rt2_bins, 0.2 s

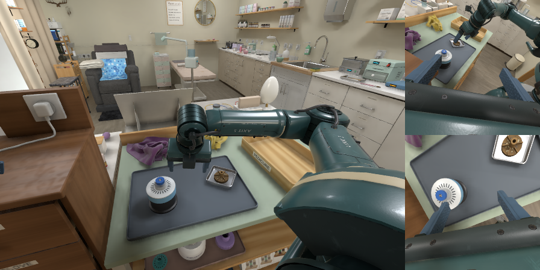R 440 -304 991, 33 -16 -93, -62 -78 -9, 90. L 424 52 1173, -10 -93 -35, -99 7 10, 110. Base. Camera 97 -60 1360, 64 -57 -51, -66 -75 0

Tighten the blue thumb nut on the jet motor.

1 128 128 128 128 128 128 47 128 128 128 128 128 128 0 128 128 128
